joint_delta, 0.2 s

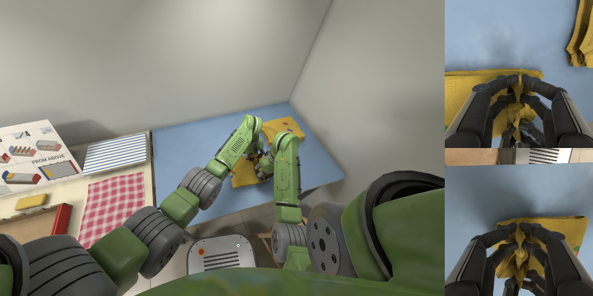R joints 15 -34 64 75 135 139 19, 396 -247 820, -1 14 -99, -10 98 14, 1, tips 18 -9 145, 18 8 145, -18 10 145, -18 -8 144. L joints -42 34 23 35 158 100 -73, 508 -234 821, 3 -22 -97, 10 -97 23, 1, tips 19 10 145, 18 -7 144, -18 -9 144, -18 9 144. Torso joints 702. Base. Head -8 56. Camera 103 -12 1536, 55 -8 -83, -14 -99 0

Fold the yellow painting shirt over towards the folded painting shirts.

R498501498501501498503499t500521488i500468479m500467479r500531480 L500500500500500500500499t500478488i500530481m500531480r500468480 B500500500 E499500
